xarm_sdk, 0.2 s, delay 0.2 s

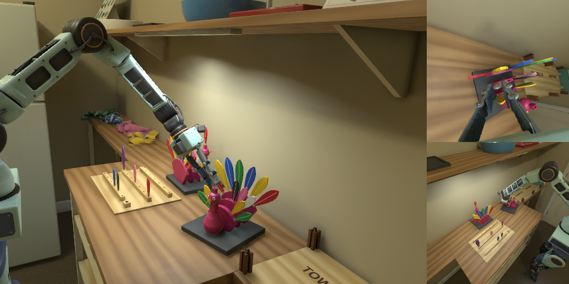R 660 19 998, 38 -50 -78, 24 -76 61, 23. Base. Camera 138 -910 1436, 47 84 -27, 87 -48 3
arm.set_servo_cartesian([659.6, 18.9, 998.0, 142.0, -9.7, 25.4])
arm.set_gripper_position(140)
base.move(0.0, 0.0, 0.0)

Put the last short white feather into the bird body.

arm.set_servo_cartesian([659.6, 18.9, 997.1, 142.0, -9.6, 25.4])
arm.set_gripper_position(217)
